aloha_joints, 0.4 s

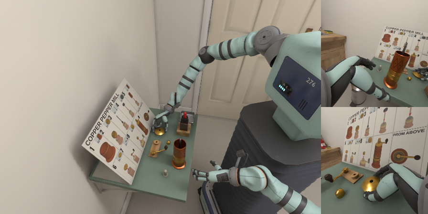R joints 39 53 -84 69 48 23 77, 496 -244 864, 14 80 -58, 99 -17 0, 30, tips 13 13 104, 13 73 106, 6 37 55. L joints 4 34 -44 120 7 -45 114, 374 55 962, 23 -79 -57, -96 -28 0, 76, tips 12 5 105, 20 -83 105, 5 -84 105. Torso joints 389. Base. Camera 595 397 1686, -12 -70 -70, -98 20 -3
[0.063, 0.598, -0.765, 2.087, 0.117, -0.784, 1.989, 0.95, 0.012, 0.005, 0.105, 0.020, -0.083, 0.105, 0.005, -0.084, 0.105, 0.689, 0.933, -1.462, 1.202, 0.832, 0.406, 1.350, 0.37, 0.013, 0.013, 0.104, 0.013, 0.073, 0.106, 0.006, 0.037, 0.055, 0.389, 0.000, 0.000, 0.000]

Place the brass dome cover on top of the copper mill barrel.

[0.063, 0.598, -0.765, 2.088, 0.117, -0.784, 1.989, 0.95, 0.013, 0.006, 0.104, 0.020, -0.083, 0.105, 0.005, -0.084, 0.105, 0.682, 1.016, -1.393, 1.348, 0.891, 0.304, 1.329, 0.18, 0.013, 0.025, 0.102, 0.013, 0.061, 0.105, 0.005, 0.038, 0.053, 0.389, 0.000, 0.000, 0.000]
